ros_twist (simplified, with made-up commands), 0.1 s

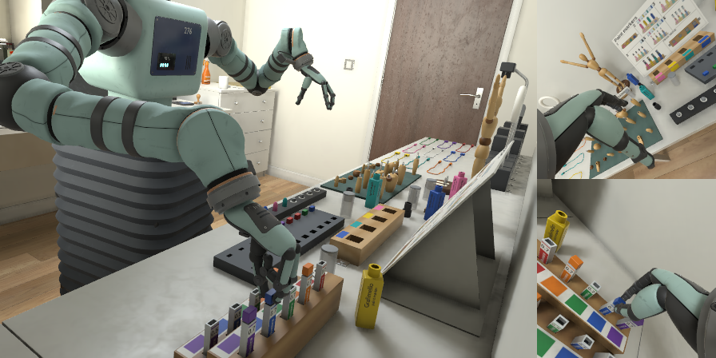R 574 -457 119, 3 0 -100, 98 -20 3, 0, tips 13 31 105, 14 49 105, 5 38 53. L 359 330 266, 0 0 -100, -100 0 0, 81, tips 13 10 103, 18 -89 104, 3 -90 105. Base. Camera 722 -863 396, -36 89 -29, 91 40 10

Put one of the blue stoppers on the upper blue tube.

right_twist: {linear: {x: 0.000, y: 0.000, z: 0.000}, angular: {x: 0.00, y: 0.00, z: 0.00}}
right_gripper: {position: 0.000}
right_thumb: {thumb_x: -0.010, thumb_y: -0.011, thumb_z: 0.000}
right_index: {index_x: -0.002, index_y: 0.023, index_z: 0.000}
right_middle: {middle_x: 0.000, middle_y: 0.000, middle_z: 0.000}
left_twist: {linear: {x: 0.000, y: 0.000, z: 0.000}, angular: {x: 0.00, y: 0.00, z: 0.00}}
left_gripper: {position: 0.081}
left_thumb: {thumb_x: 0.000, thumb_y: 0.000, thumb_z: 0.000}
left_index: {index_x: 0.000, index_y: 0.000, index_z: 0.000}
left_middle: {middle_x: 0.000, middle_y: 0.000, middle_z: 0.000}
cmd_vel: {linear: {x: 0.000, y: 0.000}, angular: {z: 0.00}}
